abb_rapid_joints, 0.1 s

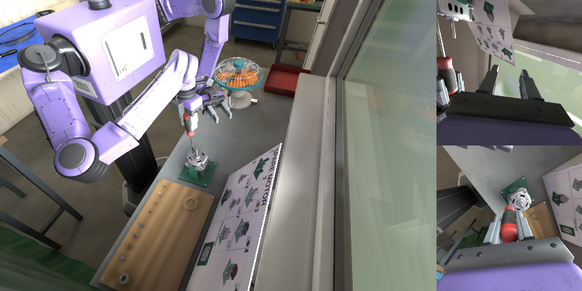R joints 66 33 113 121 -50 -138 -123, 385 -71 229, 0 0 -100, 98 -21 0, 30. L joints 112 -6 8 128 -70 122 -54, 445 68 174, 80 -60 -6, 60 80 -1, 46. Torso joints 827. Base. Camera 721 -513 755, -29 58 -76, 89 46 1
T_ROB_R: MoveAbsJ [65.9,33.4,113.3,121.1,-50.1,-138.3,-123.3], vmax, fine, tool0;
T_ROB_R: g_MoveTo 30.1;
T_ROB_L: MoveAbsJ [112.2,-6.4,8.0,128.5,-69.9,122.4,-53.8], vmax, fine, tool0;
T_ROB_L: g_MoveTo 46.2;
Set_torso [826.8];
Set_base [0.0,0.0,0.0];

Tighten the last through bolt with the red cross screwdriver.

T_ROB_R: MoveAbsJ [69.9,35.1,109.0,121.4,-52.4,-131.8,-110.5], vmax, fine, tool0;
T_ROB_R: g_MoveTo 0.4;
T_ROB_L: MoveAbsJ [112.1,-6.4,8.0,128.4,-69.9,122.5,-53.9], vmax, fine, tool0;
Set_base [0.1,0.0,0.0];
